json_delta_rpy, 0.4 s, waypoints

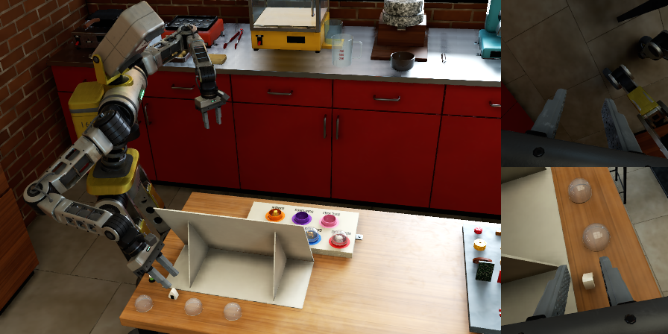R 234 -620 920, 61 -21 -76, -33 -95 0, 38. L 330 172 973, 0 0 -100, -82 -57 0, 45. Base. Camera 514 -1775 2034, -2 84 -55, 100 -2 -7

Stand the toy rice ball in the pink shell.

{"right": {"position": {"x": -1.5, "y": 3.9, "z": -36.3}, "rotation": {"roll": 0.1, "pitch": 0.1, "yaw": 0.3}}, "left": {"position": {"x": 0.0, "y": 0.1, "z": -0.2}}}
